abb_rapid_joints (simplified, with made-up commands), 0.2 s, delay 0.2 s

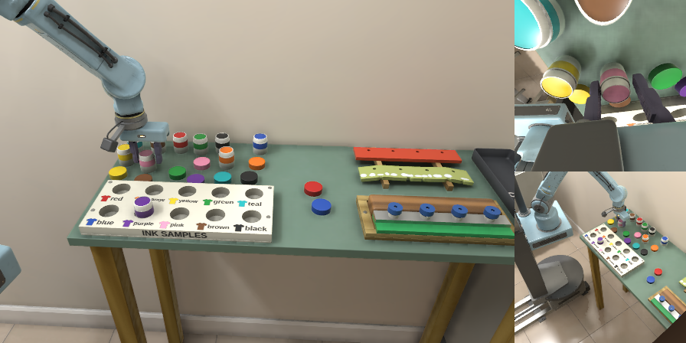R joints 37 29 -1 111 -11 46 -60, 432 -283 34, 0 0 -100, 18 -98 0, 42. Torso joints 455. Base. Camera -274 -748 535, 80 20 -56, 24 -97 0
MoveAbsJ [36.9,29.2,-0.6,111.4,-11.3,45.6,-60.2], v10, fine, tool0;
g_MoveTo 42.5;
Set_torso [455.4];
Set_base [0.0,0.0,0.0];

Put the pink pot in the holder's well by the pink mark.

MoveAbsJ [36.9,29.1,-0.6,111.7,-11.1,44.9,-60.0], v10, fine, tool0;
g_MoveTo 34.5;
